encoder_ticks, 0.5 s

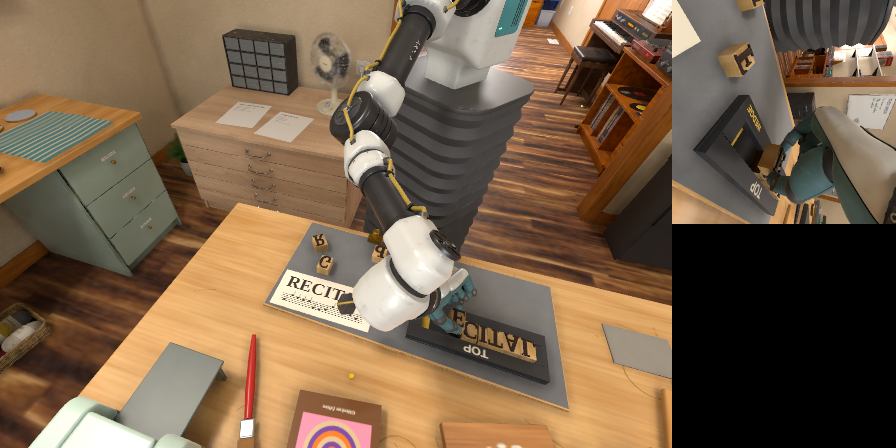R joints 20 51 62 100 -102 -154, 409 -458 67, 55 38 -74, -57 82 0, 17, tips 15 24 124, 15 68 125, 7 45 63, -10 43 56, -22 42 51. Torso joints 458. Base. Camera 505 -797 559, -57 43 -70, 58 81 2
2274,2633,2755,3187,883,299,17,15,24,124,15,68,125,7,45,63,-10,43,56,-22,42,51,458,0,0,2048

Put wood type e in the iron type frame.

2257,2634,2759,3189,902,278,2,15,39,120,17,54,121,7,45,63,-10,43,55,-21,42,51,458,0,0,2048
